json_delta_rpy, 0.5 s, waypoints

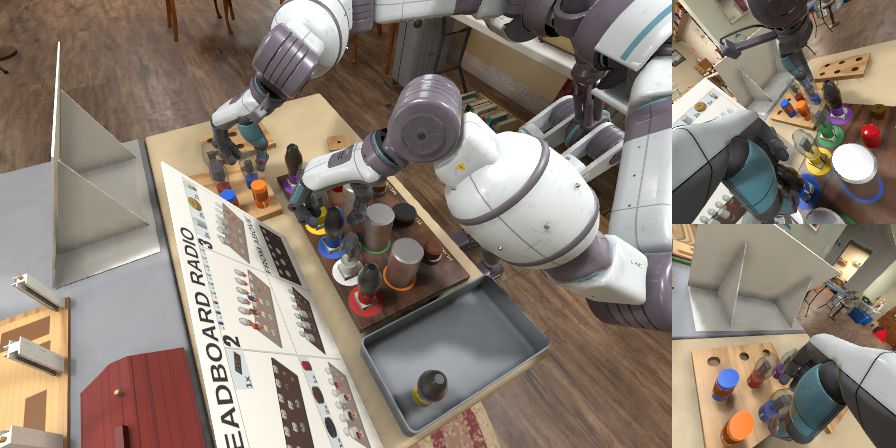R 922 26 99, 0 0 -100, 74 -67 0, 48, tips 22 24 153, 30 92 155, 6 92 155. L 798 252 117, 0 1 -100, -89 46 1, 47, tips 22 -24 153, 30 -92 154, 6 -92 154. Camera 921 612 562, -21 -59 -78, -95 33 1

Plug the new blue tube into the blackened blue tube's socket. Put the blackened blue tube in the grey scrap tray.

{"right": {"position": {"x": 0.0, "y": 0.0, "z": -12.0}, "rotation": {"roll": 0.0, "pitch": -0.1, "yaw": 0.5}, "thumb": {"thumb_x": -0.5, "thumb_y": -0.5, "thumb_z": 0.0}, "index": {"index_x": 0.0, "index_y": -0.2, "index_z": 0.0}, "middle": {"middle_x": 0.0, "middle_y": 0.4, "middle_z": 0.0}}, "left": {"position": {"x": 0.0, "y": 0.0, "z": -12.0}, "rotation": {"roll": -0.2, "pitch": 0.0, "yaw": 0.2}, "thumb": {"thumb_x": 0.1, "thumb_y": -0.1, "thumb_z": 0.0}, "index": {"index_x": 0.1, "index_y": -0.6, "index_z": -0.2}, "middle": {"middle_x": 0.0, "middle_y": -0.1, "middle_z": 0.0}}}
